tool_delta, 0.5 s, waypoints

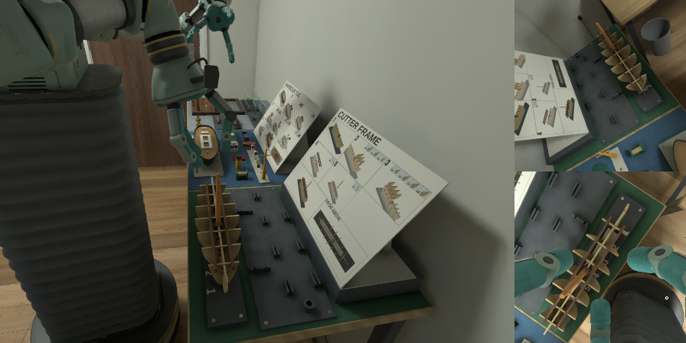R -74 218 427, 32 94 -11, -92 29 -25, 50, tips 0 -33 146, 29 16 146, -28 16 146. L -112 94 928, 8 50 -86, -100 3 -8, 142, tips 0 82 147, 71 -41 147, -71 -41 147. Base. Camera 1367, 3 51 86, 100 -7 0

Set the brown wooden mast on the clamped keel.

done
